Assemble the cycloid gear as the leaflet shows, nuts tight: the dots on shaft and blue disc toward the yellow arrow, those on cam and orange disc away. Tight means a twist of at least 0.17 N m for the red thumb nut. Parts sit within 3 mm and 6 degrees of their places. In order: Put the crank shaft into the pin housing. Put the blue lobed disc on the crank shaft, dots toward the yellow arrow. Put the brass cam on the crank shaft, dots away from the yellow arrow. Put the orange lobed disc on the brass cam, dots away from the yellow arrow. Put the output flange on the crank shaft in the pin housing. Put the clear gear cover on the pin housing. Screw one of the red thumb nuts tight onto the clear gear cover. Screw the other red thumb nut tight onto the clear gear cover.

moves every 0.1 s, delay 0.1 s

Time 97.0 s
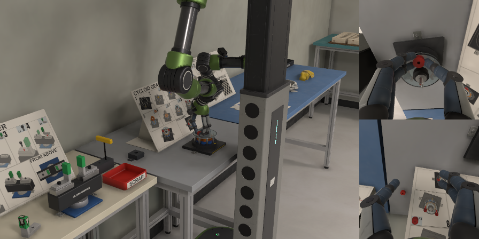C520 R537673804500600500468500405081t500450645i512549647m488548647e614603767 L525684730500600499435501576016t500518645i512485646m488485647e498600646

hold
hold
hold
hold
Lt500495499i500504499m500504499
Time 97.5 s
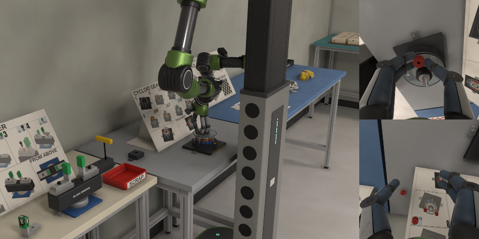C520 R537673804499600500468500405081t500450645i512549647m488548647e614603767 L525684730500600500444500583016t500518645i512485646m488485647e498598643

L501499499t500501500i500501500m500501500
L501499497t500502500i500498500m500499500
L502498494t500503500i500497500m500497500
L502498493t500503500i500496500m500496500
L502498492t500506500i500491500m500490500
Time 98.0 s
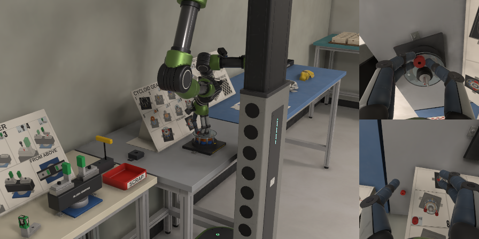C520 R537673804500600500468500405081t500450645i512549647m488548647e614603767 L525684729500600500444500583020t500521646i512484647m488484647e497598643

L502498491t500515499i500483500m500483500
L502498490t500519499i500482500m500482500
L503498491t500517499
L504497493t500504500
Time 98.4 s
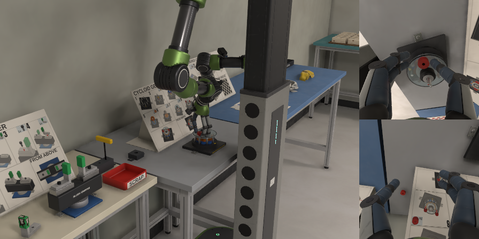C520 R537673804500600500468500405081t500450645i512549647m488548647e614603767 L525683726500600500444500583049t500535646i512470647m488469647e494597643

L510494498t500497500
L516491502
L521492503
L522495500t500498500
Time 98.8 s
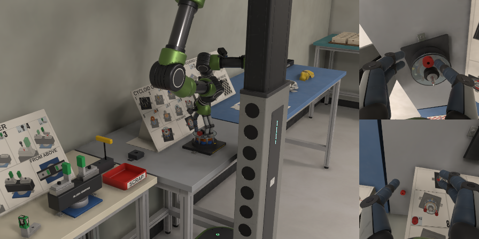C520 R537673804500600500468500405081t500450645i512549647m488548647e614603767 L528682725500600500444500583060t500540645i512463647m488463647e491596645

L519501494
L515506488
L508510484
L501511482
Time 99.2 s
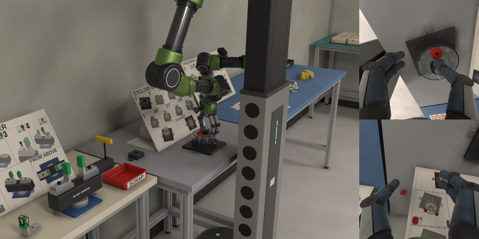C520 R537673804499600500468500405081t500450645i512549647m488548647e614603767 L534681724500600500444500583058t500538645i512463647m488463647e486598651

L493509482
L485507482
L480504488
L477503495t500504501
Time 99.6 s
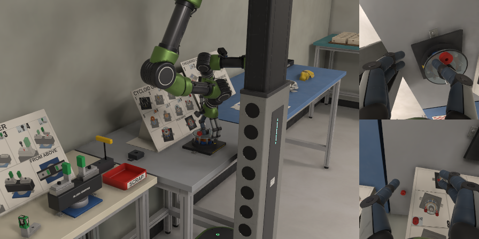C520 R537673804499600500468500405081t500450645i512549647m488548647e614603767 L534684719500600500444500583055t500535645i512463647m488463647e481596654

L479502505t500506501
L483500512t500509501
L492497518t500510501
L500493522t500511501
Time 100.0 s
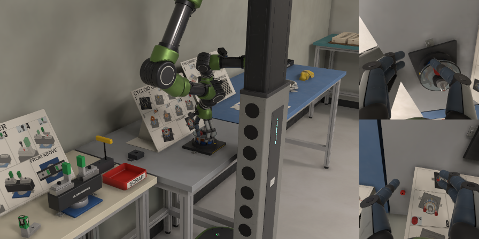C520 R536673804500600500468500405081t500450645i512549647m488548647e614603767 L527684718500600500444500583052t500532645i512463647m488463647e484594646

L508490522t500509501
L516487520
L520489512
L520494503t500497500
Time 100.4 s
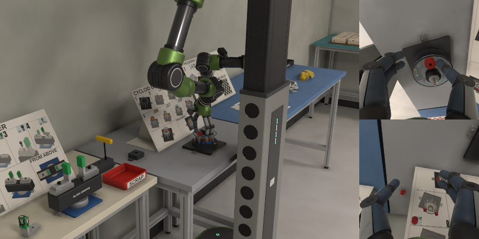C520 R536673804500600500468500405081t500450645i512549647m488548647e614603767 L528682724500600499443501583064t500544646i512463647m488463647e490596645

L518501494t500495500
L514506488t500494499
L508510484
L501511482
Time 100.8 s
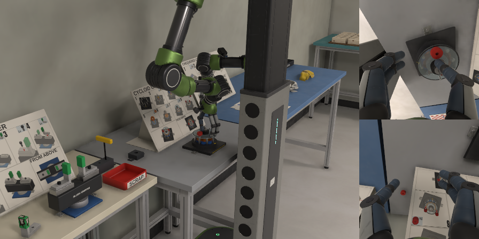C520 R537673804499600500468500405081t500450645i512549647m488548647e614603767 L534681724500600500444500583060t500540646i512463647m488463647e486598652

L493510482
L485507483
L479504487
L477502494
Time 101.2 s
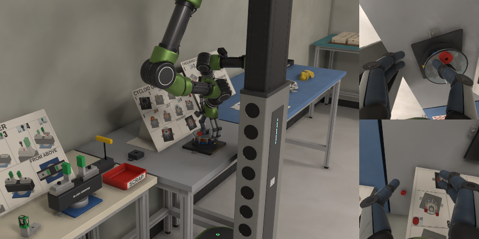C520 R537673804499600500468500405081t500450645i512549647m488548647e614603767 L534684719500600500445500583055t500535645i512463647m488463647e481596654

L479502504t500506501
L483501512t500508501
L491497519t500509502
L500494522t500510502
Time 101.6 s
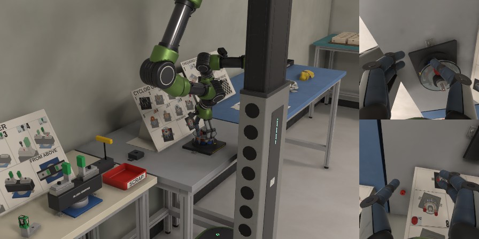C520 R536673804500600500468500405081t500450645i512549647m488548647e614603767 L527684718500600500444500583052t500532645i512463647m488463647e483594646

L508489522t500509501
L516487519
L520489512t500500499
L520495503t500497499
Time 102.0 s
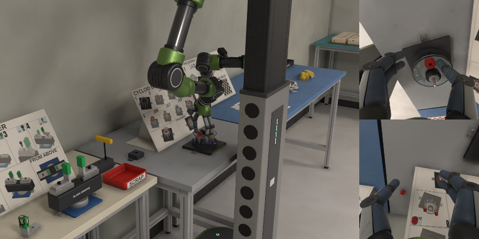C520 R536673804500600500468500405081t500450645i512549647m488548647e614603767 L528682724500600500444500583064t500544646i512463647m488463647e490596645

L518501494t500495499
L514506488
L508510484t500497500
L501511482
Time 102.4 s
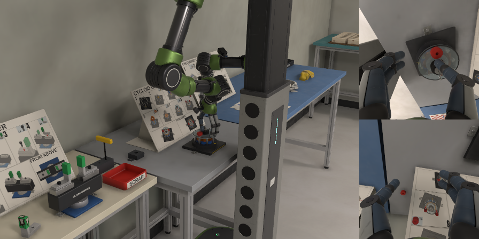C520 R537673804499600500468500405081t500450645i512549647m488548647e614603767 L534681724500600500444500583060t500540645i512463647m488463647e486598652

L493509482t500498500
L485507483
L479505487
L477502494
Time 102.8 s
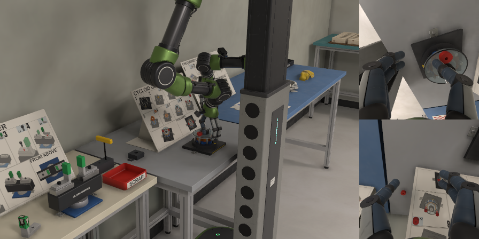C520 R537673805499600500468500405081t500450645i512549647m488548647e614603767 L534684719500600500445500583055t500535645i512463647m488463647e481596654

L479502504t500505501
L483500512t500507501
L491497518t500508502
L500494522t500510502
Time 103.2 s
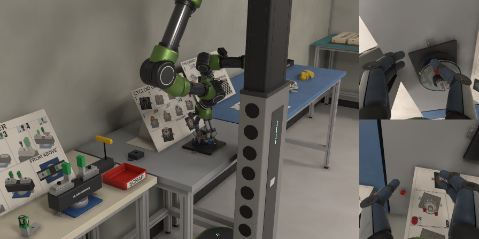C520 R536673804500600500468500405081t500450645i512549647m488548647e614603767 L527684718500600500444500583052t500532645i512463647m488463647e484594646

L508490522t500509501
L516487520t500507500
L520489512
L521494503t500498499
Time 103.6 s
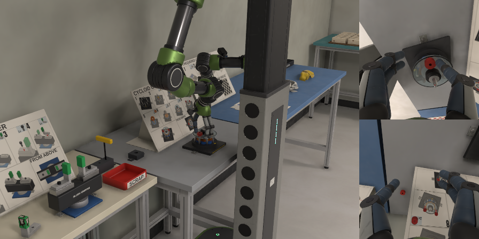C520 R536673804500600500468500405081t500450645i512549647m488548647e614603767 L528682724500600500443500582064t500544646i512463647m488463647e490596645

L518501494t500496499
L514506488t500495500
L508510484t500496500
L501511483
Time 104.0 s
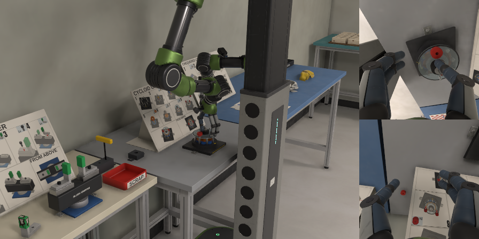C520 R537673804499600500468500405081t500450645i512549647m488548647e614603767 L534681724500600500444500583060t500540646i512463647m488463647e486598651

L493509482
L485507483t500498500
L479505487
L478502495t500503500
